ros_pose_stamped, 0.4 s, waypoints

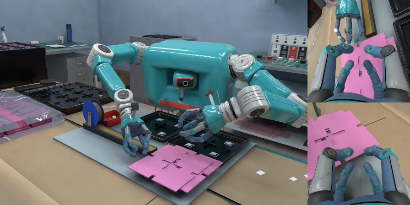R 639 110 808, 56 68 -48, 34 -71 -62, 32, tips 0 -22 123, 22 0 123, 0 23 123, -23 0 123. L 568 228 878, 20 -83 -52, -97 -23 -2, 32, tips 0 23 123, 22 0 123, 0 -23 123, -22 0 123. Base. Camera 1293 535 1219, -82 -48 -31, -51 86 2
right_pose: {position: {x: 0.6393, y: 0.1104, z: 0.8082}, orientation: {x: -0.858, y: -0.045, z: -0.344, w: 0.378}}
right_gripper: {position: 0.0315}
right_thumb: {thumb_x: 0.0000, thumb_y: -0.0224, thumb_z: 0.1230}
right_index: {index_x: 0.0223, index_y: 0.0000, index_z: 0.1231}
right_middle: {middle_x: 0.0000, middle_y: 0.0226, middle_z: 0.1229}
right_ring: {ring_x: -0.0228, ring_y: 0.0000, ring_z: 0.1233}
left_pose: {position: {x: 0.5679, y: 0.2279, z: 0.8777}, orientation: {x: 0.682, y: -0.545, z: 0.387, w: 0.297}}
left_gripper: {position: 0.0322}
left_thumb: {thumb_x: 0.0000, thumb_y: 0.0227, thumb_z: 0.1230}
left_index: {index_x: 0.0223, index_y: 0.0000, index_z: 0.1228}
left_middle: {middle_x: 0.0000, middle_y: -0.0228, middle_z: 0.1229}
left_ring: {ring_x: -0.0224, ring_y: 0.0000, ring_z: 0.1229}
base: {forward: 0.0000, left: 0.0000, turn_left: 0.000}

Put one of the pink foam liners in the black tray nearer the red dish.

right_pose: {position: {x: 0.6396, y: 0.1100, z: 0.8085}, orientation: {x: -0.858, y: -0.044, z: -0.344, w: 0.378}}
right_gripper: {position: 0.0316}
right_index: {index_x: 0.0225, index_y: 0.0000, index_z: 0.1231}
right_middle: {middle_x: 0.0000, middle_y: 0.0227, middle_z: 0.1229}
right_ring: {ring_x: -0.0223, ring_y: 0.0000, ring_z: 0.1232}
left_pose: {position: {x: 0.5615, y: 0.3233, z: 0.8355}, orientation: {x: 0.819, y: -0.267, z: 0.328, w: 0.387}}
left_gripper: {position: 0.0324}
left_thumb: {thumb_x: 0.0000, thumb_y: 0.0231, thumb_z: 0.1230}
left_index: {index_x: 0.0224, index_y: 0.0000, index_z: 0.1227}
left_middle: {middle_x: 0.0000, middle_y: -0.0229, middle_z: 0.1229}
left_ring: {ring_x: -0.0226, ring_y: 0.0000, ring_z: 0.1229}
